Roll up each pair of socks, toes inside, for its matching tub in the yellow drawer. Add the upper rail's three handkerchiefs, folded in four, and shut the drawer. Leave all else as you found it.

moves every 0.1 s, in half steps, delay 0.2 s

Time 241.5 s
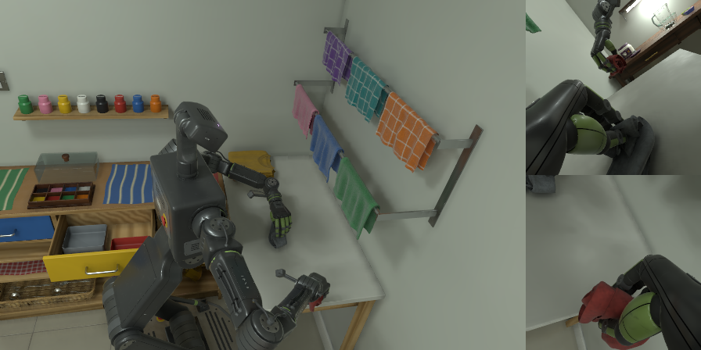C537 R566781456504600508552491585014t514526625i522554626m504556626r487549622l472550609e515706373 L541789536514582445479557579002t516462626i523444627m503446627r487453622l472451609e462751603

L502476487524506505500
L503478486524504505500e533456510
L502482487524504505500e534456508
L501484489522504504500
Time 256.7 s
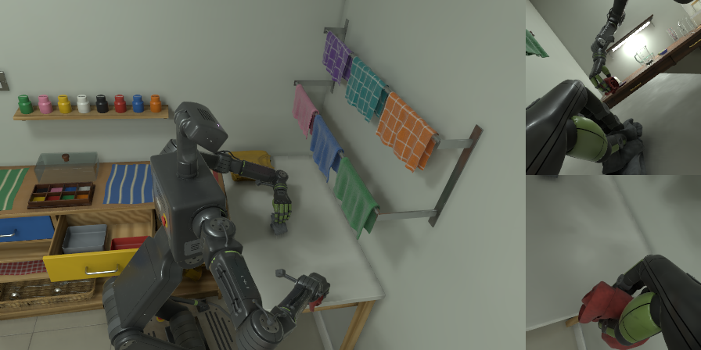C537 R566781456505600508552491585014t514526625i522554626m504556626r487549622l472550609e515706373 L541788556500571430499570571000t515464625i519449626m503449627r487453622l472451609e474748599

hold
L497500501
hold
hold
hold
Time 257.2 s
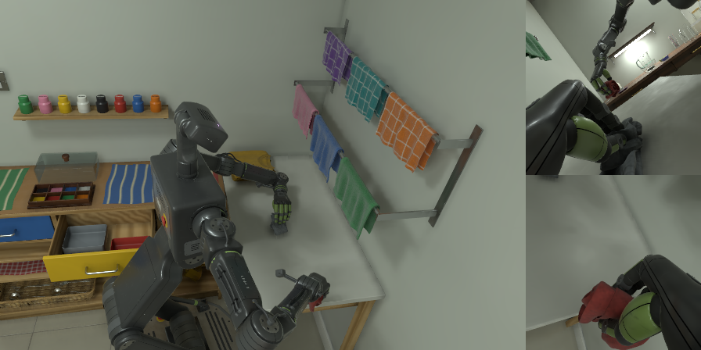C537 R566781456505600508552491585014t514526625i522554626m504556626r487549622l472550609e515706373 L541789556500569428500572569000t515464625i519449626m503449627r487453622l472451609e477749596

hold
L497490496496498500500
L497484492491494500500
L494484484485492499500
L494486475480490499500e478530489
L497492470478492500500e483536476
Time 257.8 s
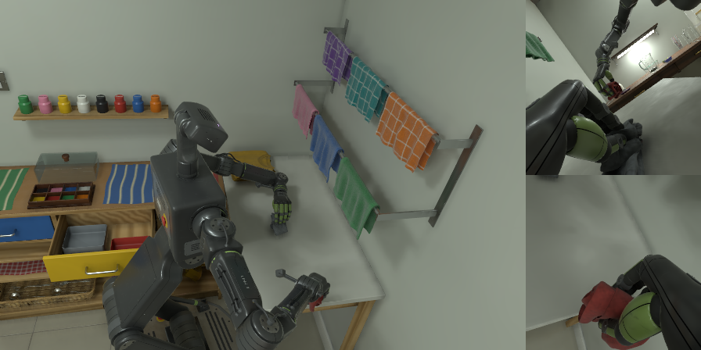C537 R566781456504600508552491585014t514526625i522554626m504556626r487549622l472550609e515706373 L541788555501567426499574567000t515464625i519449626m503449627r487453622l472451609e476749596

L497498470479494498500e490536471
L497502474483496498500
L498500481487498498500
L497498492
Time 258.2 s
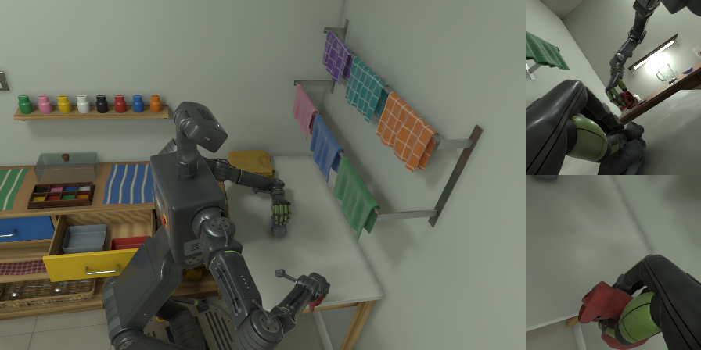C537 R565781456504600508552491585014t514526625i522554626m504556626r487549622l472550609e515706373 L541786549506555417496584555000t515464625i519449626m503449628r487453622l472451609e472756592

hold
hold
hold
hold
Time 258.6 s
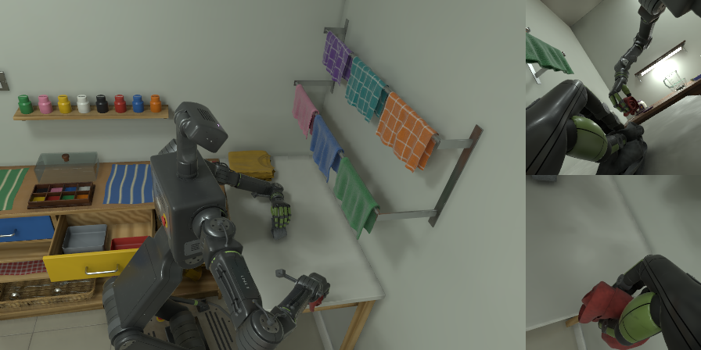C537 R566781456504600508552491585014t514526625i522554626m504556626r487549622l472550609e515706373 L541786546507550414496586550000t515464625i519449626m503449628r487453622l472451609e472758590

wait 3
L496502505496500498500
L496508509
L497508516
L496504522498502499500
L496502522500502500500
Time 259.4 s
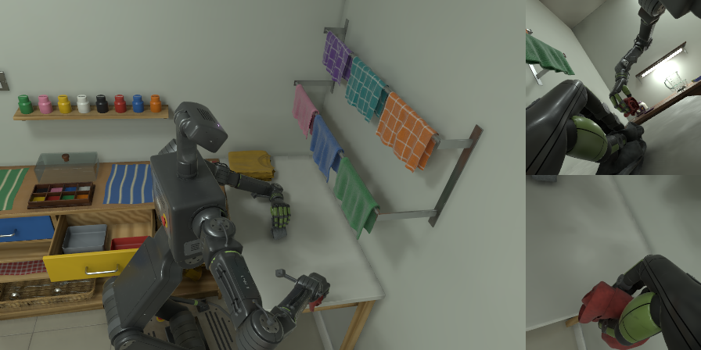C537 R566781456505600508552491585014t514526625i522554626m504556626r487549622l472550609e515706373 L540787547507549413496587549000t515464625i519449626m503449628r487453622l472451609e472759590

L498500521502502501500
L498498517
L498498513502502501500
hold
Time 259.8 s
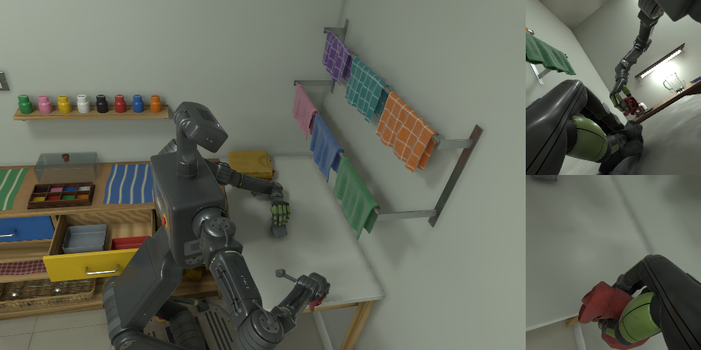C537 R566781456504600508552491585014t514526625i522554626m504556626r487549622l472550609e515706373 L540788552506549413497587549000t515464625i519449626m503449628r487453622l472451609e475757589

hold
hold
hold
L496498503
L496500509501498498500
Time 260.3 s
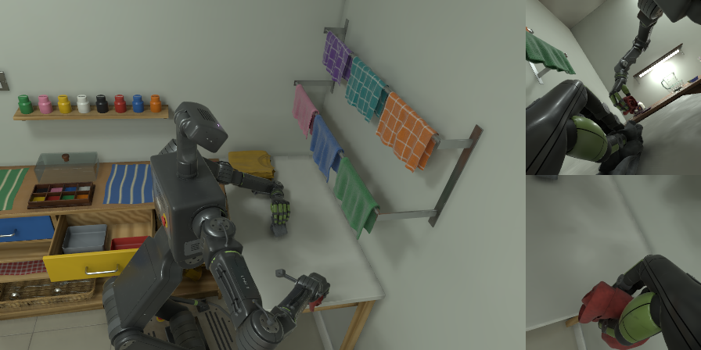C537 R566781456504600508552491585014t514526625i522554626m504556626r487549622l472550609e515706373 L540788553505550413497587550000t515464625i519449626m503449628r487453622l472451609e476756589

L497500512501496498500
L497500512
L497500512500498500500
L497500512502496501500
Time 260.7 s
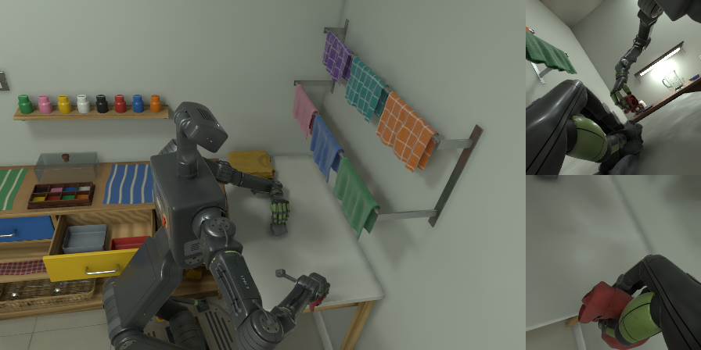C537 R566781456504600508552491585014t514526625i522554626m504556626r487549622l472550609e515706373 L540788555507550414496587550000t515464625i519449626m503449628r487453622l472451609e475756590

L497500512
L495500511503498499500
L497500512503498499500
L497502512504498500500
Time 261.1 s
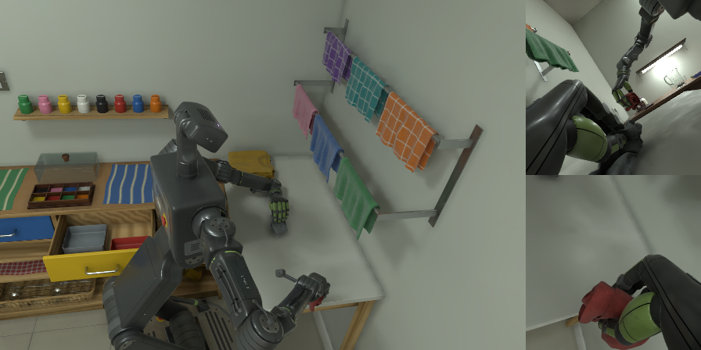C537 R566781456505600508552491585014t514526625i522554626m504556626r487549622l472550609e515706373 L540789557508551414495586551000t515464625i519449626m503449628r487453622l472451609e475756591

L497502510504498500500
L497502510504498500500
L497504510506496501500
L496502507
